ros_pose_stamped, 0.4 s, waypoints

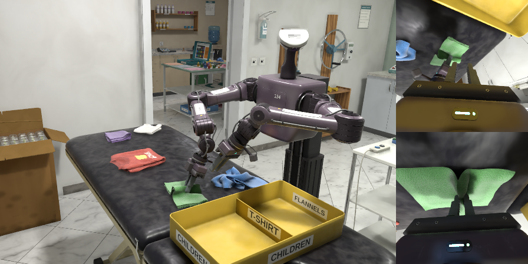R 570 -16 871, 43 -2 -90, 11 99 3, 11. L 532 136 1018, 41 -41 -81, 89 36 27, 25. Base. Camera 1244 1192 1576, -49 -82 -31, -86 51 2
right_pose: {position: {x: 0.5697, y: -0.0163, z: 0.8712}, orientation: {x: 0.059, y: 0.974, z: 0.004, w: 0.220}}
right_gripper: {position: 0.0105}
left_pose: {position: {x: 0.5323, y: 0.1358, z: 1.0184}, orientation: {x: 0.564, y: 0.767, z: -0.044, w: 0.303}}
left_gripper: {position: 0.0246}
base: {forward: 0.0000, left: 0.0000, turn_left: 0.000}

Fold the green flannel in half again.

right_pose: {position: {x: 0.5749, y: -0.0122, z: 0.9312}, orientation: {x: 0.080, y: 0.967, z: 0.090, w: 0.223}}
right_gripper: {position: 0.0056}
left_pose: {position: {x: 0.5314, y: 0.1356, z: 1.0196}, orientation: {x: 0.564, y: 0.767, z: -0.045, w: 0.303}}
